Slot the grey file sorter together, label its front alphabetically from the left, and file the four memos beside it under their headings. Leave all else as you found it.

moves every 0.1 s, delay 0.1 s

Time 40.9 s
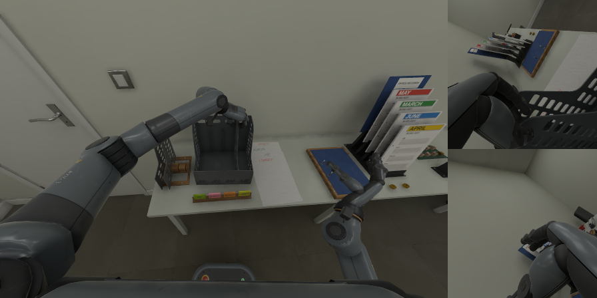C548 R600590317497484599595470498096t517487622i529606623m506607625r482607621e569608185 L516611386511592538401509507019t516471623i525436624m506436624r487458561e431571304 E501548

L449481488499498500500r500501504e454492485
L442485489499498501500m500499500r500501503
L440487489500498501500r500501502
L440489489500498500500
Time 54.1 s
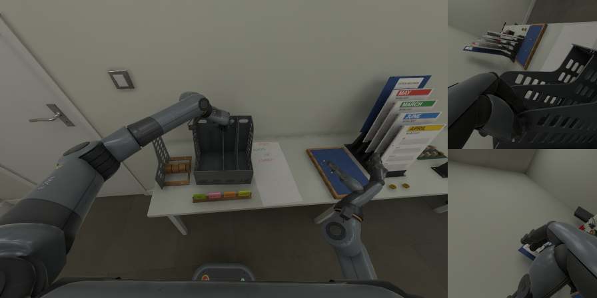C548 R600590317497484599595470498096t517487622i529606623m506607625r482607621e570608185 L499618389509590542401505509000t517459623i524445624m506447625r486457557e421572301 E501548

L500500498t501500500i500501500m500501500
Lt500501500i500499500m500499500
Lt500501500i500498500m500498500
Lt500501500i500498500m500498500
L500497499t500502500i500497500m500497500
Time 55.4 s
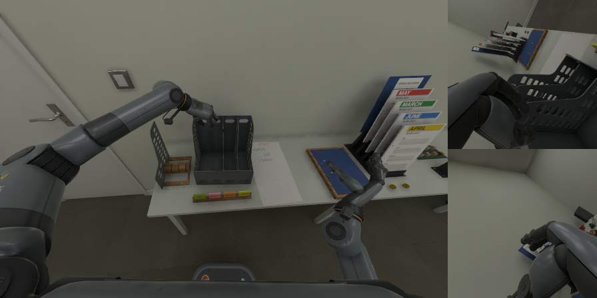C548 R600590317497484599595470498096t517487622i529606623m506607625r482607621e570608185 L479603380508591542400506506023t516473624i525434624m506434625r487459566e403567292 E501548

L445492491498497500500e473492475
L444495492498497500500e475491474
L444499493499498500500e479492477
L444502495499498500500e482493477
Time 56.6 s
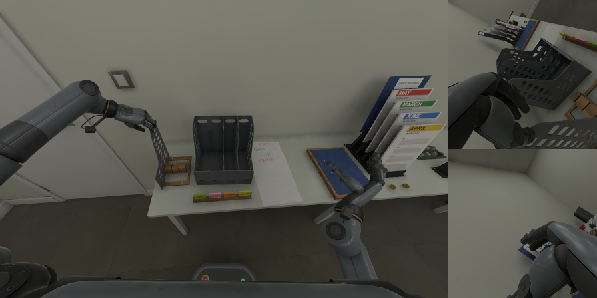C548 R600590317497484599595470498096t517487622i529606623m506607625r482607621e570608185 L415606373504592539400507495023t516473624i525434624m506434625r487459566e382561268 E501548

L501500500
hold
hold
hold
L502512507t500494500i500504500m500505500e505504509
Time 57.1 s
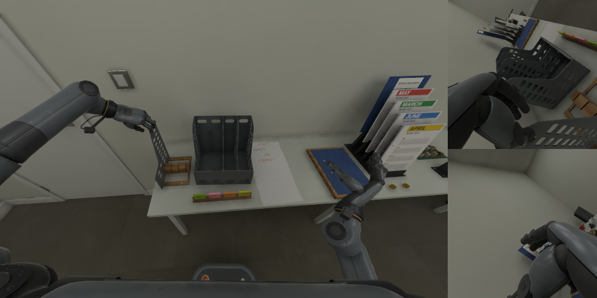C548 R600590317497484599595470498096t517487622i529606623m506607625r482607621e570608185 L415606373503592539400506494023t516473624i525434624m506434625r487459566e382561268 E501548

L503523513e509509514
L502524513t500494500i500504500m500506500
L501518509500500500500t500495500i500504500m500506500
L500511504t500495500i500504500m500506500
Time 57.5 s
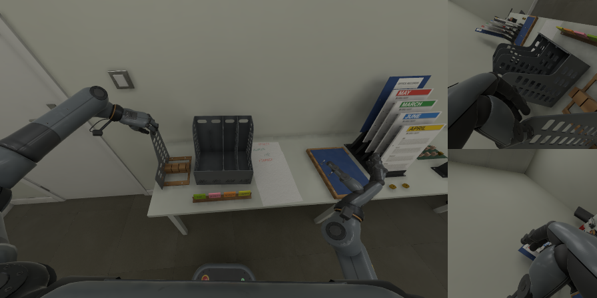C548 R600590317497484599595470498096t517487622i529606623m506607625r482607621e570608185 L416613377504592539400506494013t516467624i525437624m506439625r487459566e385564272 E501548

L500506501500500500500t500495500i500504500m500506500
L500502500t500495500i500505500m500506500
Li500505500
Lt500500499i500505500m500501499
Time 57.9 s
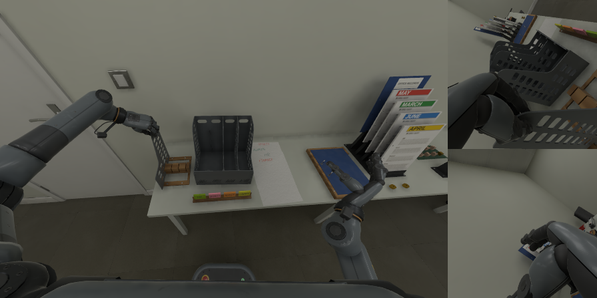C548 R600590317497484599595470498096t517487622i529606623m506607625r482607621e570608185 L416617378504592539400507495002t516462624i524442625m506445626r487459566e386566274 E501548

Lt501496499i500501500m500503499
Lt502484495i500505498m500508496r500500499
L500499500t504472489i499510495m500514493r500500497
L500496500t505466483i499514493m500518490
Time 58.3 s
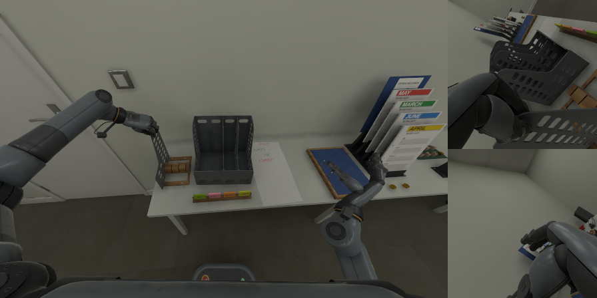C548 R600590317497484599595470498096t517487622i529606623m506607625r482607621e570608185 L416617378504592539400506495000t516461624i524446625m506446626r487459566e386566274 E501548

L500491500i499514493r500500497
L500484500t505468484r500500497
L500478500
L501472500m500518489r500500497
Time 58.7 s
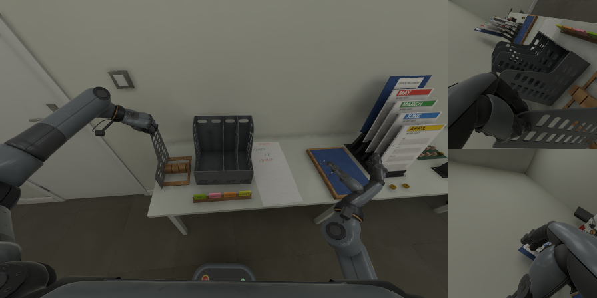C548 R600590317497484599595470498096t517487622i529606623m506607625r482607621e570608185 L416613378504592539400506495000t516459624i524446624m506446626r487459562e386565273 E501548

L501469499
L503464492r500499497
L507458485500501500500e490480487
L511456476e488476483
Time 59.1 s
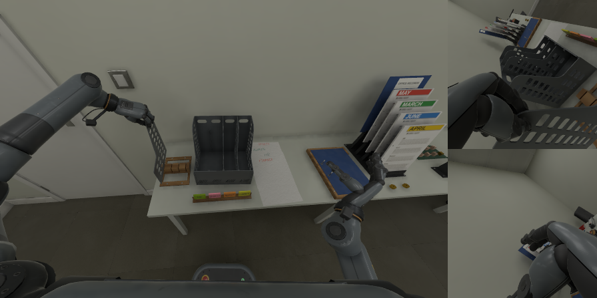C548 R600590317497484599595470498096t517487622i529606623m506607625r482607621e570608185 L416600377504592539400506494000t516459624i524445624m506447625r487459559e384560272 E501548

L513457470500502500500i499515493m500517490r500499498e487476477
L514459467499502499500e489476477
L515459467499502499500
L518459468499502500500
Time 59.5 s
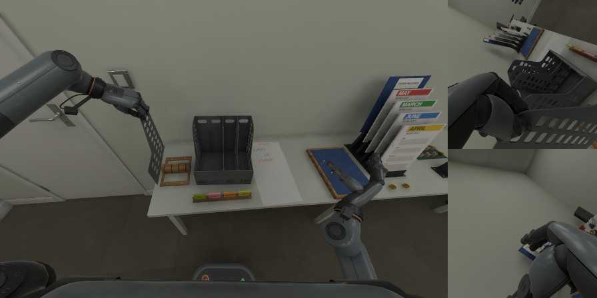C548 R600590317497484599595470498096t517487622i529606623m506607625r482607621e570608185 L422582365505592539400506497000t516459624i524445624m506447625r486458556e379550263 E501548

L523462471499502500500
L534470477500502499500
L545479485
L552489494499501500500
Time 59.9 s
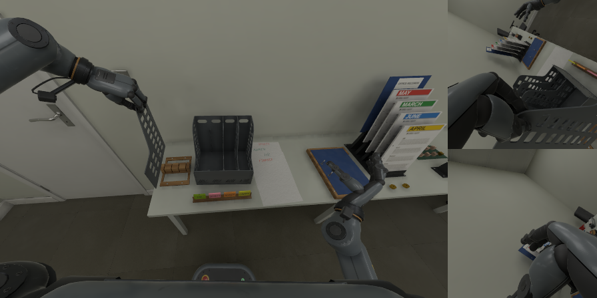C548 R600590317497484599595470498096t517487622i529606623m506607625r482607621e570608185 L432566353506592539400506499000t516459624i524445624m506447625r486457556e377541256 E501548

L554496500e508506525
L555499502e510506527
L555498502e513511531
L553499508e519511537
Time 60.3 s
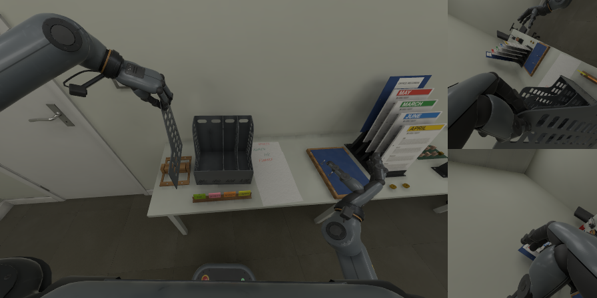C548 R600590317497484599595470498096t517487622i529606623m506607625r482607621e569608185 L455563351505592538400506500000t516459624i524445624m506447625r486457556e380543266 E501548

L549500517
L540502531
L530503543501500499500
L519504547
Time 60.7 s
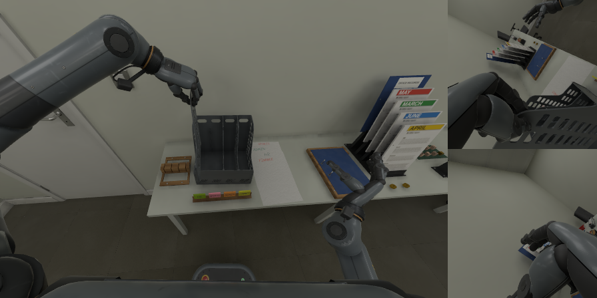C548 R600589317497484599595470498096t517487622i529606623m506607625r482607621e569608185 L476562359506593538400506500000t516459624i524445624m506447625r486457556e391547284 E501548

L510503545
L503502538
L499501530
L498500520
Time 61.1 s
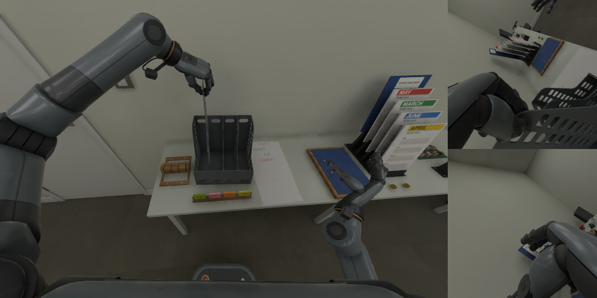C548 R600590317497484599595470498096t517487622i529606623m506607625r482607621e569608185 L482564377506592538400507500000t516459624i524445624m506447625r486457556e404549296 E501548

L498500512
L499499506
hold
hold
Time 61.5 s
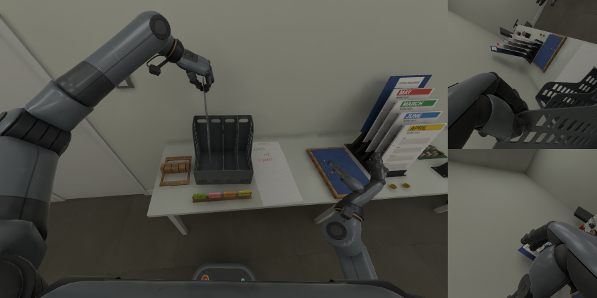C548 R600590317497484599595470498096t517487622i529606623m506607625r482607621e569608185 L481564384506592538400507500000t516459624i524445624m506447625r486457556e408549298 E501548

hold
L499500500
hold
hold
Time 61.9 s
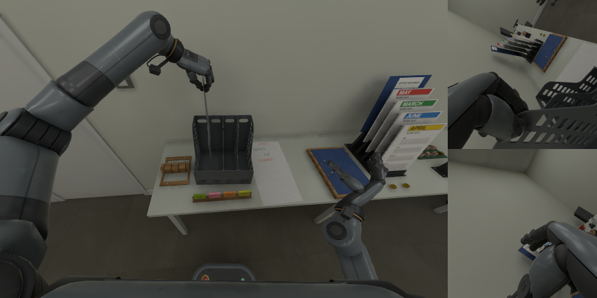C548 R600590317497484599595470498096t517487622i529606623m506607625r482607621e569608185 L481564384506592538400507500000t516459624i524445624m506447625r486457556e408549299 E501548

hold
L500500501500501500500
L500501503500502501500
L500502504500502501500
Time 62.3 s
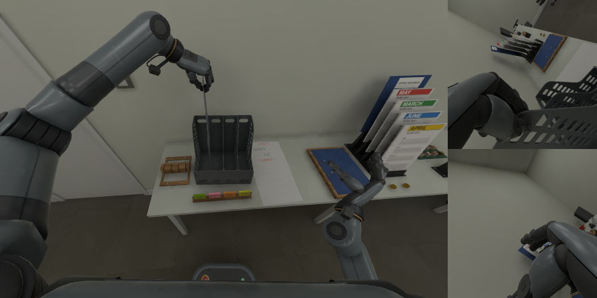C548 R600590317497484599595470498096t517487622i529606623m506607625r482607621e569608185 L481564384506592538400507500000t516459624i524445624m506447625r486457556e408549299 E501548

L499503505500503500500
L499503505500503500500
L499503505500503501500
L500503504500503501500e504497502
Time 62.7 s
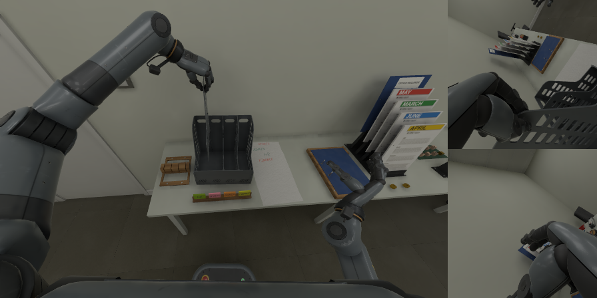C548 R600590317497484599595470498096t517487622i529606623m506607625r482607621e569608185 L481565386507592538400506504000t516459624i524445624m506447625r486457556e410549300 E501548

L500503503
L500504502501501500500
L500505501502500500500
L500505500502500500500
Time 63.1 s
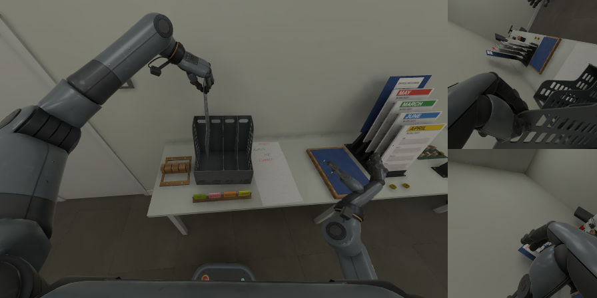C548 R600590317497484599595470498096t517487622i529606623m506607625r482607621e569608185 L481568388508592538400505508000t516459624i524445624m506447625r486457556e412549301 E501548

L499505499
L499506499501500500500
L500506500
L500505500
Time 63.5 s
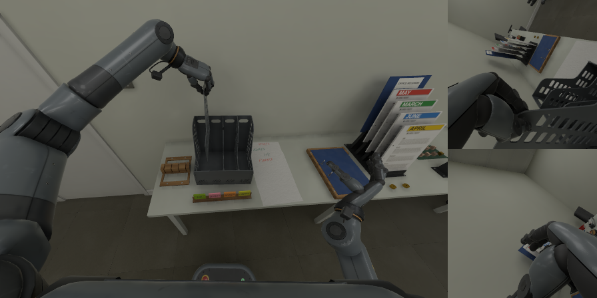C548 R600590317497484599595470498096t517487622i529606623m506607625r482607621e570608185 L481570388508591540400505508000t516459624i524445624m506447625r486457556e410551300 E501548

L500505500
L500506500501500500500
L500506499
L500505499
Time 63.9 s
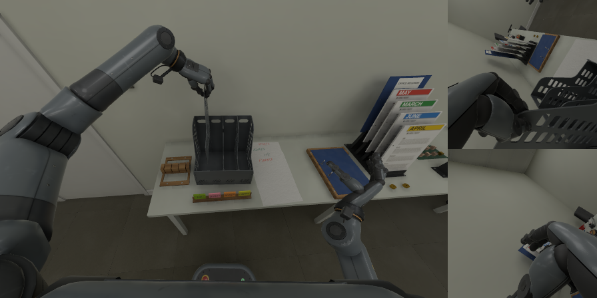C548 R600590317497484599595470498096t517487622i529606623m506607625r482607621e569608185 L481572388508591541400505508000t516459624i524445624m506447625r486457556e410552300 E501548

L500505500
L500505500
L500505500
L500505500501500500500
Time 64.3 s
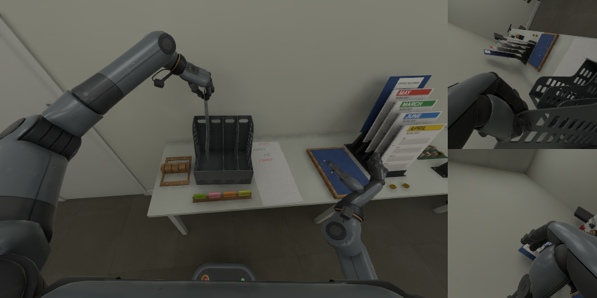C548 R600590317497484599595470498096t517487622i529606623m506607625r482607621e570608185 L481575388508591541400505508000t516459624i524445624m506447625r486457556e410553299 E501548

L500506499
L500506499
L500505500
L500505500
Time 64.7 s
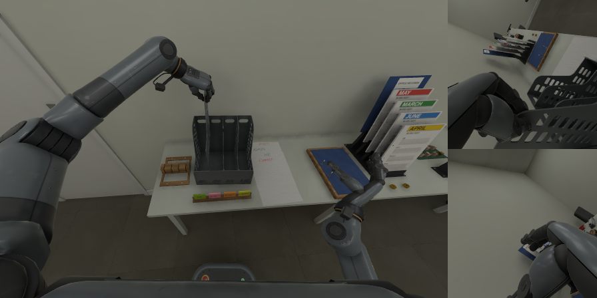C548 R600590317497484599595470498096t517487622i529606623m506607625r482607621e570608185 L481577388508591542400505508000t516459624i524445624m506447625r486457556e409555299 E501548

L500505500
L500505500
L500505500
L500506500
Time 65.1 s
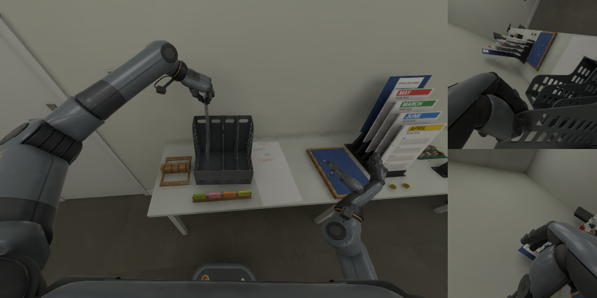C548 R600590317497484599595470498096t517487622i529606623m506607625r482607621e570608185 L481580388508591542400505508000t516459624i524445624m506447625r486457556e409556299 E501548

L500506499501500500500
L500506499
L500505500
L500504500
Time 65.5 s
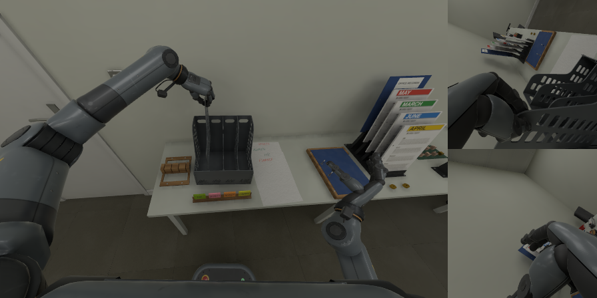C548 R600590317497484599595470498096t517487622i529606623m506607625r482607621e569608185 L481583387508590542400505508000t516459624i524445624m506447625r486457556e408557298 E501548

hold
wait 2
L500500500
L500502501
L500505501500499500500
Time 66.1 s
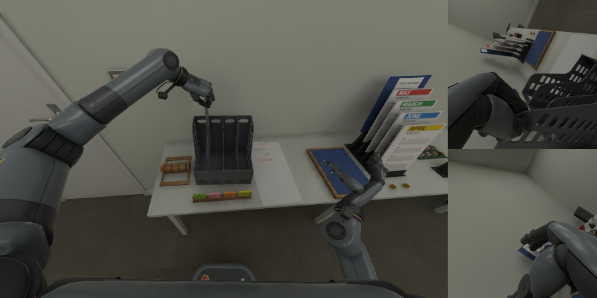C548 R600590317497484599595470498096t517487622i529606623m506607625r482607621e570608185 L481584388508590542400505508000t516459624i524445624m506447625r486457556e408558298 E501548

L500506501
L500505500
L500505500
L500505500
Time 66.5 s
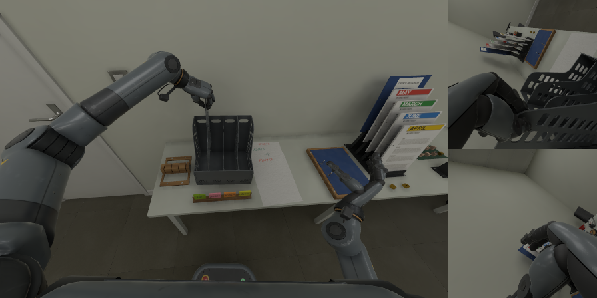C548 R600590317497484599595470498096t517487622i529606623m506607625r482607621e569608185 L481586388507590542400505507000t516459624i524445624m506447625r486457556e408559298 E501548

L500506500
L501506500
L501505500e499499499
L500503500
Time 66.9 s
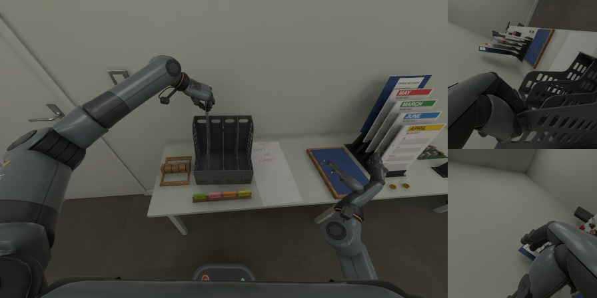C548 R600590317497484599595470498096t517487622i529606623m506607625r482607621e570608185 L481589388507590542400505507000t516459624i524445624m506447625r486457556e409560298 E501548

hold
hold
hold
L500508500
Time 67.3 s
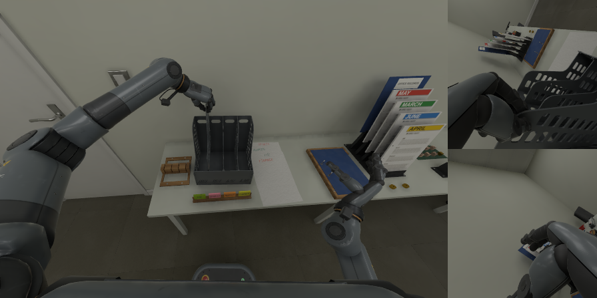C548 R600590317497484599595470498096t517487622i529606623m506607625r482607621e570608185 L481590388507590542400505507000t516459624i524445624m506447625r486457556e408560298 E501548

L500518500
L499529500
L499535500500501499500
L500541500
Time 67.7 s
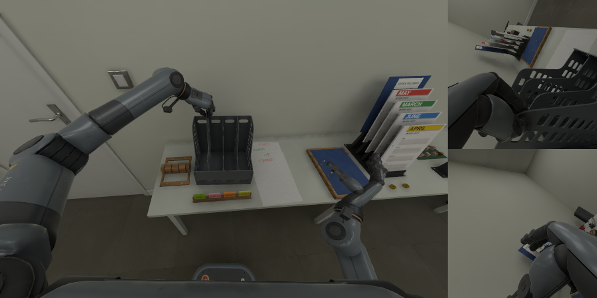C548 R600590317497484599595470498096t517487622i529606623m506607625r482607621e570608185 L481599388508590542400505507000t516459624i524445624m506447625r486457556e408563297 E501548

L500541500
L500533500
L500522500e501506499
L500514500
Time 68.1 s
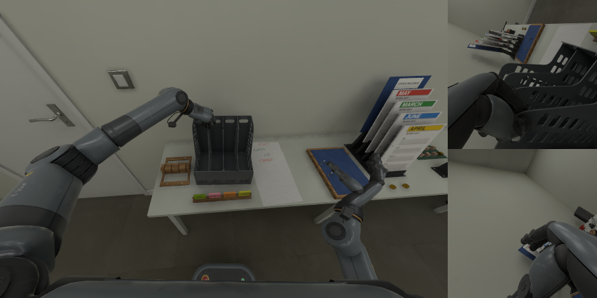C548 R600590317497484599595470498096t517487622i529606623m506607625r482607621e570608185 L481615388508590542400506508000t516459624i524445624m506447625r486457556e410571296 E501548

L500510499
hold
hold
hold
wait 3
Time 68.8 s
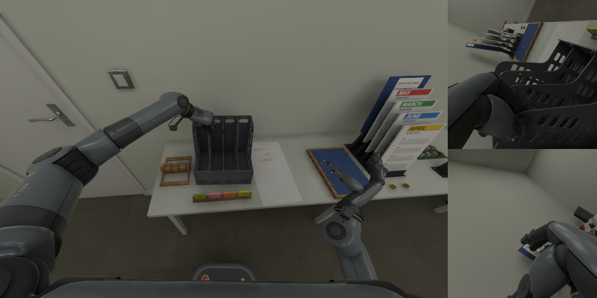C548 R600590317497484599595470498096t517487622i529606623m506607625r482607621e570608185 L481618388508590542400506508000t516459624i524445624m506447625r486457556e410571296 E501548

Rr501492501 Lt506469485i499516493
Rr503463497
Rr505438472
Rr504448451
Rr501475456
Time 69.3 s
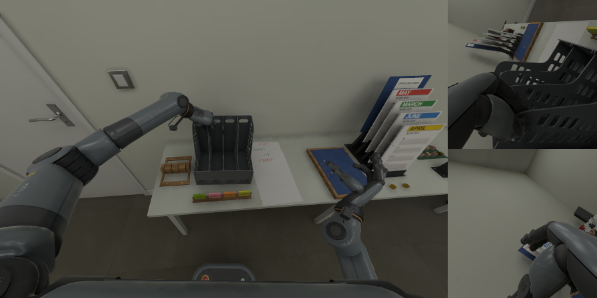C548 R600590317497484599595470498096t517487622i529606623m506607625r487552605e570608185 L481617388508590542400506508000t516459624i524445624m506447625r486457556e410571296 E501548

Rr500495477
hold
Rr500500495
R496499502502499501500t500505502i499495501m500494500 Lt503484494i499508497m500509496
